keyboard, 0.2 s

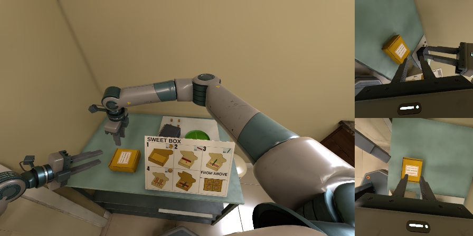R -286 535 404, -20 98 2, 10 0 100, 40. L -357 540 307, 48 56 68, 32 -83 46, 40. Base. Camera 755, 0 69 72, 100 0 0

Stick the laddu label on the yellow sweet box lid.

esc
